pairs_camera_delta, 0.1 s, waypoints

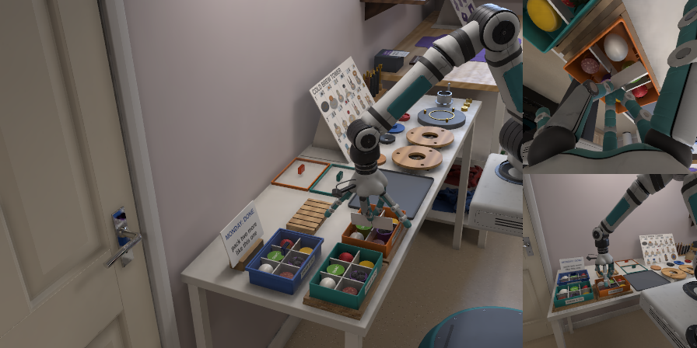R 303 116 1638, 17 86 49, 44 -51 74, 1, tips 0 -4 145, 113 -37 129, 6 10 145, -5 9 145, -113 -37 129. Base. Camera 988, -6 -88 -47

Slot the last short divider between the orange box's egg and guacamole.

position x=-2 y=+6 z=+2 rotation rx=-0.4 ry=+0.0 rz=+0.1 grip=-1 thumb thumb_x=+0 thumb_y=+15 thumb_z=-10 index index_x=+0 index_y=+1 index_z=+0 middle middle_x=-6 middle_y=-9 middle_z=-6 ring ring_x=+6 ring_y=-11 ring_z=-7 little little_x=+0 little_y=+0 little_z=+0 | base forward=+0 left=+0 turn_left=+0.0
